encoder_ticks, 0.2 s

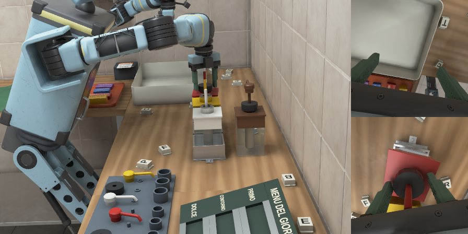R joints 127 10 -104 81 -76 80 136, 522 -4 172, 0 0 -100, 92 39 1, 66. L joints 123 78 -72 117 104 -112 41, 383 404 291, 0 0 -100, -2 -100 0, 110. Torso joints 425. Base. Camera 481 -1792 684, -4 94 -33, 100 2 -6
3498,2156,864,2972,1186,2960,3596,66,3442,2936,1224,3379,3229,779,2514,110,425,0,0,2048

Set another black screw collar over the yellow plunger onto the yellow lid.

3511,2158,873,2973,1196,2973,3596,66,3442,2936,1224,3379,3230,779,2514,110,425,0,0,2048
